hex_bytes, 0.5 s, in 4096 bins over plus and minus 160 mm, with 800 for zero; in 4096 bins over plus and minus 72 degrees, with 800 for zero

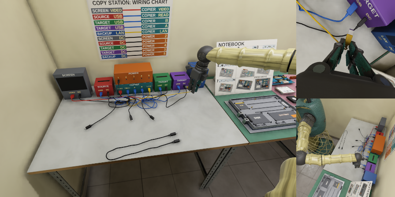R 279 532 730, -8 99 8, 80 1 59, 14. Base. Head -18 40. Camera 1413, 0 64 77, 100 0 0

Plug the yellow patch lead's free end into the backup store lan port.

71FA9E9337B780DA9CE74800800800800800
